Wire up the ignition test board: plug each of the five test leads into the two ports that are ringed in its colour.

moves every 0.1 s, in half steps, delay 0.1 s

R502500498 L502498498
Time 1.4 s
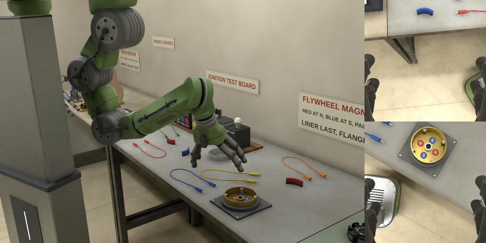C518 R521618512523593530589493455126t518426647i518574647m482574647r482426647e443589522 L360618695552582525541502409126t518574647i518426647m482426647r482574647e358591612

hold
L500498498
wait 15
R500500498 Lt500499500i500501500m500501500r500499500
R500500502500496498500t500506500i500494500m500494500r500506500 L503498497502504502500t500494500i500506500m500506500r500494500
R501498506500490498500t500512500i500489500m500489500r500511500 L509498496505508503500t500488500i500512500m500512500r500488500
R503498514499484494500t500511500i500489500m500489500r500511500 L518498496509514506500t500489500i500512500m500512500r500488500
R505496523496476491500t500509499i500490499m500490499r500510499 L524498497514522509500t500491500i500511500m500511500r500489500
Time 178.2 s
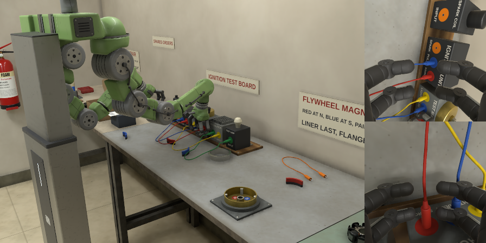C518 R511658698485596526452470583025t518479631i518521630m482520631r482479630e471609624 L463632736550575543555434551026t519521631i518479630m482479630r482521631e381624666

R505484497498498500500
R502470489
R501460484 L499498494
R498458480502500498500 L498496488500502500500
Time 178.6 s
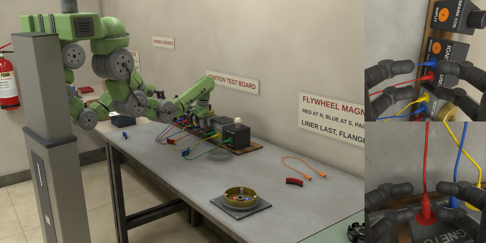C518 R512654697485596525452471583025t518479631i518520631m482520631r482479630e472607624 L463632737550576543555434551026t519521631i518479630m482479630r482521631e381624666

R495454468504502491500 L495494478502506500500
R489454447508506482500 L495492466504510501500
R481452428513522475500 L493490457504514501500
R473448412519542474500 L494488450504514501500
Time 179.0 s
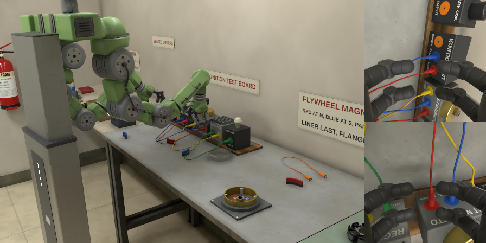C518 R511645689495595530452472583025t518479631i518520631m482520631r482479630e467610618 L462631731552575541558434547026t519521631i518479630m482479630r482521631e379624664

R471446402526564478500 L493488446504516501500
R471448402532580489500 L493488446504516501500
R472452406540586498500 L495488448504516501500
R475454411547586502500 L496488450504516501500
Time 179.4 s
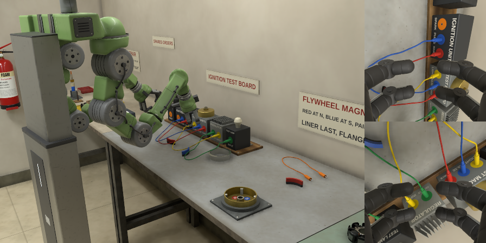C518 R506633669526586544491457590025t518479631i518520631m482520631r482479630e449621598 L461628720556574538564433538026t519521631i518479630m482479630r482521631e374624660

R480462426549582510500 L496490452504516501500
R486476452545574521500 L495492456504514501500
R493488475536558525500 L497494466502510500500
R498496492525538521500 L497496478500508500500
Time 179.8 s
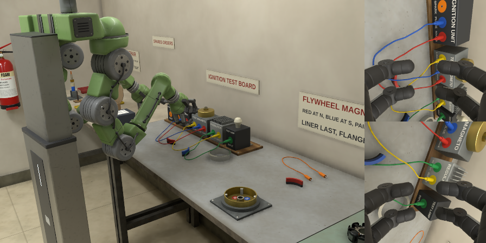C518 R503626656545574550543433561025t518479631i518520631m482520631r482479630e434627581 L460626710559573535568432528026t519521631i518479630m482479630r482521631e368623657

R500500500513520514500 L499498488500504500500
R500500500
hold
hold
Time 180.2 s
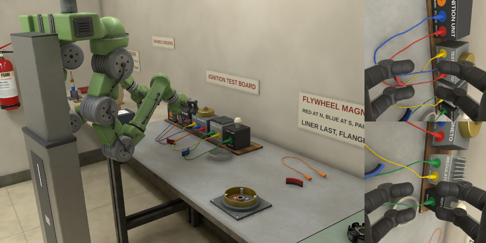C518 R503626656546573550555432549025t518479631i518520631m482520631r482479630e433628580 L460626708560573533568432527026t519521631i518479630m482479630r482521631e367623656

hold
B501498500
B503491499
B506482497
B509473495
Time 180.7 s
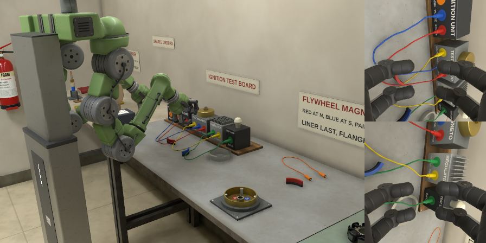C518 R504625655546573550555432549025t518479631i518520631m482520631r482479630e435628579 L461626707560573533568432527026t519521631i518479630m482479630r482521631e368623655

B512465493
B514457492
B516450492
B518444491
